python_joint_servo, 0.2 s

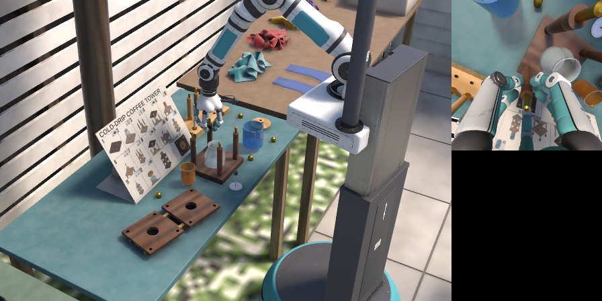R joints -21 47 104 0 30 -53, 542 190 142, 0 0 -100, 27 96 0, 31, tips 0 -23 146, 22 -7 146, 14 19 146, -14 19 146, -22 -7 146. Torso joints 846. Base. Camera -779 1612 1438, 53 -61 -59, -75 -66 0
arm.servo_j([-0.373, 0.814, 1.812, 0.001, 0.517, -0.922])
arm.gripper.move(0.031)
arm.move_thumb(0.000, -0.023, 0.146)
arm.move_index(0.022, -0.007, 0.146)
arm.move_middle(0.014, 0.019, 0.146)
arm.move_ring(-0.014, 0.019, 0.146)
arm.move_little(-0.022, -0.007, 0.146)
torso.move(0.846)
base.move(0.000, 0.000, 0.000)

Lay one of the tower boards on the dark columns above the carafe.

arm.servo_j([-0.373, 0.785, 1.821, 0.001, 0.536, -0.921])
arm.move_middle(0.015, 0.020, 0.147)
